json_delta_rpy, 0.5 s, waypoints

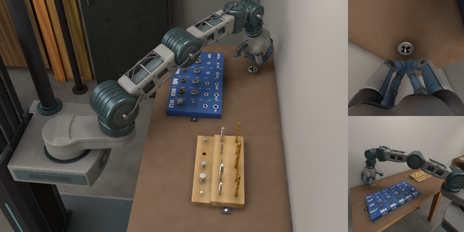R 679 468 42, 26 27 -93, -4 96 26, 0, tips 0 -9 159, 13 0 158, 0 9 159, -12 0 159. Base. Camera 510 -789 980, -9 70 -71, 99 12 -2

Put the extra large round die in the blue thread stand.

{"arm": {"position": {"x": -6.3, "y": -6.6, "z": -19.5}, "thumb": {"thumb_x": 0.0, "thumb_y": 3.8, "thumb_z": -3.3}, "index": {"index_x": -6.0, "index_y": 0.0, "index_z": -2.8}, "middle": {"middle_x": 0.0, "middle_y": -8.0, "middle_z": -3.7}, "ring": {"ring_x": 8.0, "ring_y": 0.0, "ring_z": -4.0}}}
